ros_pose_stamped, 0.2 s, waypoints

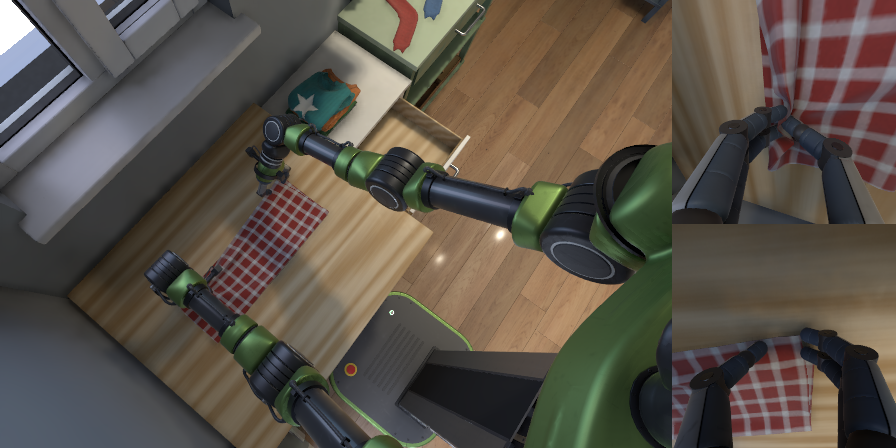R 683 -139 778, 1 0 -100, 2 -100 0, 36, tips 0 -27 145, 12 26 147, -12 25 146. L 638 224 782, 26 0 -96, -96 11 -26, 0, tips 0 6 146, 12 -5 148, -12 -5 147. Base. Camera 285 133 1918, 15 -24 -96, -79 -61 3
right_pose: {position: {x: 0.6827, y: -0.1390, z: 0.7775}, orientation: {x: 1.000, y: 0.010, z: 0.003, w: 0.000}}
right_gripper: {position: 0.0358}
right_thumb: {thumb_x: 0.0000, thumb_y: -0.0271, thumb_z: 0.1455}
right_index: {index_x: 0.0115, index_y: 0.0262, index_z: 0.1469}
right_middle: {middle_x: -0.0115, middle_y: 0.0255, middle_z: 0.1463}
left_pose: {position: {x: 0.6379, y: 0.2236, z: 0.7824}, orientation: {x: -0.663, y: 0.737, z: -0.090, w: 0.097}}
left_gripper: {position: 0.0000}
left_thumb: {thumb_x: 0.0000, thumb_y: 0.0057, thumb_z: 0.1460}
left_index: {index_x: 0.0115, index_y: -0.0049, index_z: 0.1477}
left_middle: {middle_x: -0.0115, middle_y: -0.0050, middle_z: 0.1474}
base: {forward: 0.0000, left: 0.0000, turn_left: 0.000}

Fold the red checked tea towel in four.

right_pose: {position: {x: 0.6815, y: -0.1382, z: 0.7740}, orientation: {x: 1.000, y: 0.009, z: 0.002, w: 0.002}}
right_gripper: {position: 0.0251}
right_thumb: {thumb_x: 0.0000, thumb_y: -0.0181, thumb_z: 0.1435}
right_index: {index_x: 0.0115, index_y: 0.0192, index_z: 0.1449}
right_middle: {middle_x: -0.0115, middle_y: 0.0195, middle_z: 0.1453}
left_pose: {position: {x: 0.6381, y: 0.2236, z: 0.7818}, orientation: {x: -0.663, y: 0.737, z: -0.090, w: 0.097}}
left_thumb: {thumb_x: 0.0000, thumb_y: -0.0220, thumb_z: 0.1281}
left_index: {index_x: 0.0115, index_y: 0.0188, index_z: 0.1348}
left_middle: {middle_x: -0.0115, middle_y: 0.0184, middle_z: 0.1347}
base: {forward: -0.0002, left: 0.0000, turn_left: 0.000}
